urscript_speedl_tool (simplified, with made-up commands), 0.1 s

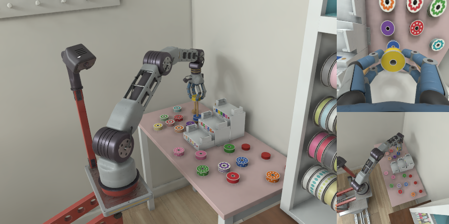R 126 684 1598, -1 100 -1, -59 0 81, 38, tips 19 -26 146, 18 27 146, -18 28 146, -18 -27 146. Base. Camera 856, -3 44 90, 100 6 0

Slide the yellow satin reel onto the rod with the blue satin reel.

speedl(in_tool([-0.007, -0.010, 0.008, -0.02, 0.08, 0.03]), a=5)
rq_move(209)
set_thumb([0.000, 0.000, 0.000])
set_index([0.000, 0.000, 0.000])
set_middle([0.000, 0.000, 0.000])
set_ring([0.000, 0.000, 0.000])
set_base([0.000, 0.000, 0.00])
